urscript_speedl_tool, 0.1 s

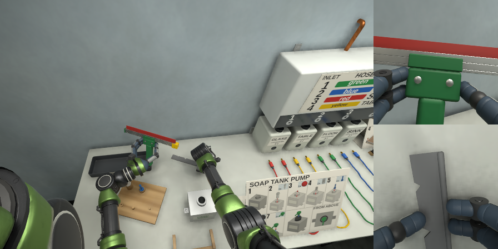R 90 888 509, 0 100 0, -34 0 -94, 21, tips 0 -19 129, 12 19 131, -12 19 131. L -171 664 495, 32 -8 94, 95 0 -32, 53, tips 0 33 144, 12 -38 146, -12 -38 147. Base. Camera 1689, 0 73 68, 100 0 0

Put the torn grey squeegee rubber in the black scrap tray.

speedl(in_tool([-0.003, 0.003, -0.014, 0.00, 0.00, 0.00]), a=5) # right
rq_move(243) # right
set_thumb([0.000, 0.000, 0.000]) # right
set_index([0.000, 0.000, 0.000]) # right
set_middle([0.000, 0.000, 0.000]) # right
speedl(in_tool([-0.025, 0.014, 0.020, 0.09, -0.18, -0.01]), a=5) # left
rq_move(178) # left
set_thumb([0.000, 0.000, 0.000]) # left
set_index([0.000, 0.000, 0.000]) # left
set_middle([0.000, 0.000, 0.000]) # left
set_base([0.000, 0.000, 0.00])
